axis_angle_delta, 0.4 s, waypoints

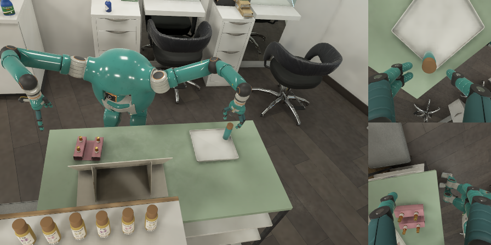R 422 -293 149, -8 6 -99, -98 -17 7, 126, tips 0 -75 145, 12 74 147, -12 74 147. L 248 661 147, -1 -1 -100, -53 -85 2, 67, tips 0 42 145, 12 -42 146, -12 -41 146. Base. Camera 1370 344 1265, -69 4 -73, -9 99 13

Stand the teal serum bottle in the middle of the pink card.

right position: 0.0 0.0 0.0; index: 0.0 -0.1 0.0; middle: 0.0 0.0 0.0
left position: 0.2 0.2 -2.8; gripper: 4.7; thumb: 0.0 -1.4 -0.1; index: 0.0 1.2 0.0; middle: 0.0 1.1 -0.1
base: 0.0 0.0 0.0
